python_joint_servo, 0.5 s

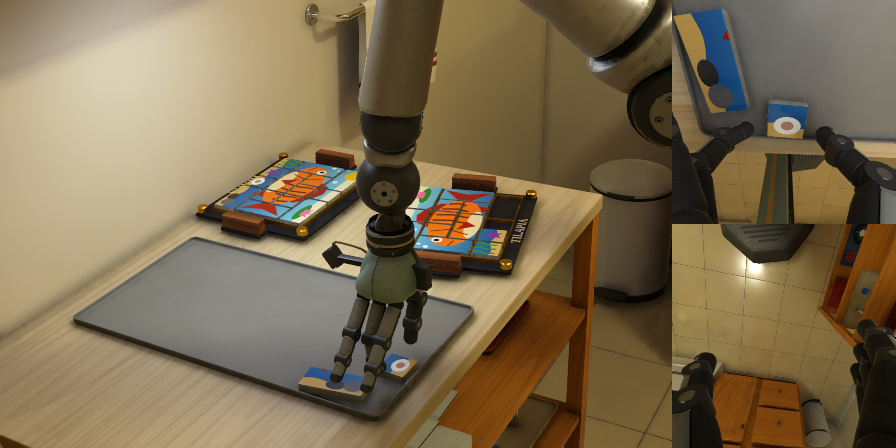R joints 129 0 -110 107 -59 32 109, 404 72 1057, 0 0 -100, 0 100 0, 126, tips 0 -75 145, 23 74 147, 0 74 147, -23 74 147. L joints 15 138 -98 131 -11 5 -114, 40 559 895, -2 -1 -100, 95 -30 -1, 58, tips 0 39 144, 23 -100 131, 0 -36 146, -23 -103 129. Torso joints 738. Base. Camera -1029 272 1632, 85 28 -45, 29 -96 -6
right.servo_j([2.256, -0.008, -1.921, 1.869, -1.023, 0.554, 1.909])
right.gripper.move(0.126)
right.move_thumb(0.000, -0.075, 0.145)
right.move_index(0.023, 0.074, 0.147)
right.move_middle(0.000, 0.074, 0.147)
right.move_ring(-0.023, 0.074, 0.147)
left.servo_j([0.268, 2.402, -1.714, 2.292, -0.188, 0.090, -1.997])
left.gripper.move(0.058)
left.move_thumb(0.000, 0.039, 0.144)
left.move_index(0.023, -0.100, 0.131)
left.move_middle(0.000, -0.036, 0.146)
left.move_ring(-0.023, -0.103, 0.129)
torso.move(0.738)
base.move(0.000, 0.000, 0.000)

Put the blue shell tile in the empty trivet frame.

right.servo_j([2.256, -0.007, -1.921, 1.869, -1.022, 0.554, 1.909])
left.servo_j([0.278, 2.329, -1.729, 2.267, -0.175, 0.042, -1.991])
left.gripper.move(0.024)
left.move_thumb(0.000, 0.029, 0.144)
left.move_index(0.023, -0.101, 0.130)
left.move_middle(0.000, -0.024, 0.145)
left.move_ring(-0.023, -0.101, 0.130)
